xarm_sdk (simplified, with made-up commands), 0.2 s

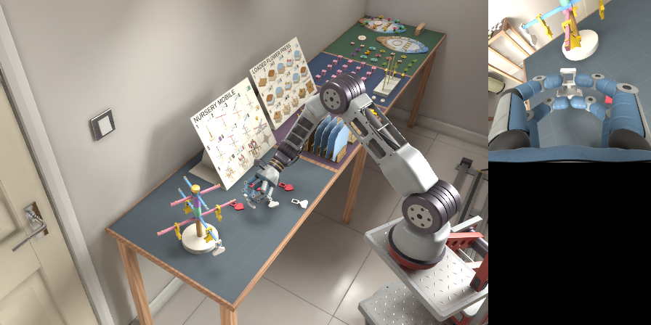R 619 -470 880, 81 27 -52, 9 -93 -34, 15, tips 18 -16 131, 18 15 131, -18 8 128, -18 -8 128. Base. Camera 1164 559 2047, -34 -68 -64, -89 45 0
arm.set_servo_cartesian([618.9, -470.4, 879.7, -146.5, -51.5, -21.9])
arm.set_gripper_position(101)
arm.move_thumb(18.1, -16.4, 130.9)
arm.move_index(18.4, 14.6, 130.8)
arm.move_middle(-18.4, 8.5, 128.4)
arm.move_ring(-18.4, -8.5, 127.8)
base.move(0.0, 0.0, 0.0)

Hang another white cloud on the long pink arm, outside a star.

arm.set_servo_cartesian([627.0, -474.3, 884.6, -159.3, -68.4, -11.9])
arm.set_gripper_position(0)
arm.move_thumb(18.1, -11.7, 128.5)
arm.move_index(18.4, 8.9, 127.9)
arm.move_middle(-18.4, 8.4, 128.4)
arm.move_ring(-18.4, -9.2, 127.9)
base.move(-0.1, 0.1, 0.0)
